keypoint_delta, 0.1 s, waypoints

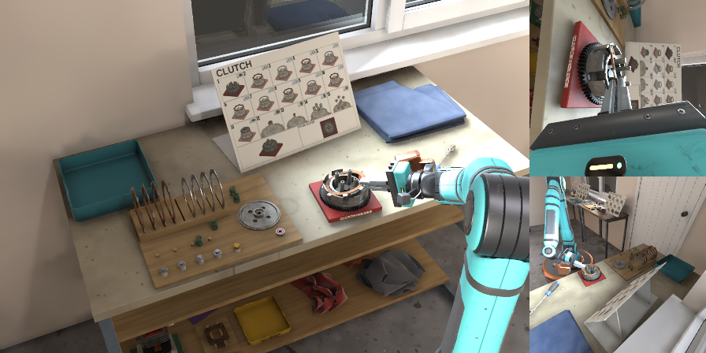R 235 1026 1168, -84 32 44, -28 -95 15, 2. Camera 1103, -2 65 76, 100 2 0

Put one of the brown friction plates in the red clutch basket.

R499503500500497501502506500
